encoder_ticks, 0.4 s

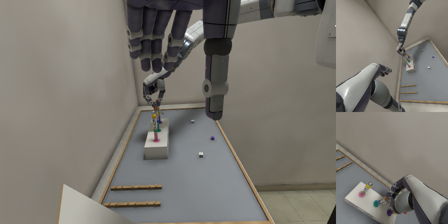R joints 88 60 -108 111 46 -53 69, 560 -262 189, -1 1 -100, 100 2 -1, 3, tips 15 38 124, 24 55 125, 6 56 125, -10 42 56, -22 42 51. L joints 43 50 -24 120 88 -75 -15, 478 150 363, 11 -23 -97, -40 88 -26, 96, tips 15 12 123, 21 -106 124, 4 -106 125, -13 -107 122, -28 -104 102. Torso joints 851. Base. Camera 493 349 408, 3 -92 -39, -100 -1 -7
3047,2727,817,3309,2568,1450,2837,3,15,38,124,24,55,125,6,56,125,-10,42,56,-22,42,51,2533,2613,1770,3409,3054,1198,1876,96,15,12,123,21,-106,124,4,-106,125,-13,-107,122,-28,-104,102,851,0,0,2048

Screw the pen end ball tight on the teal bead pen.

3001,2575,885,3256,2579,1035,3347,0,17,51,120,22,49,123,5,49,122,-10,41,56,-21,41,52,2533,2613,1770,3409,3054,1198,1876,96,15,12,123,21,-106,124,4,-106,125,-13,-107,122,-28,-104,102,851,0,0,2048
